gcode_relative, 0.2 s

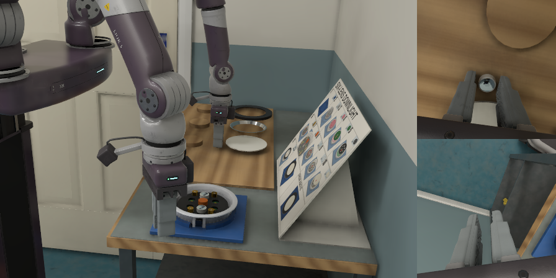R 474 -320 138, 1 0 -100, -60 80 0, 17. L 392 357 29, 0 0 -100, -19 98 0, 29. Base. Camera 718 -951 553, -25 90 -36, 96 28 4

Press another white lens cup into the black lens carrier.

T2 G91 G1 X0.2 Y-0.3 Z0.2 A0.0 B0.1 C0.0 S15.9
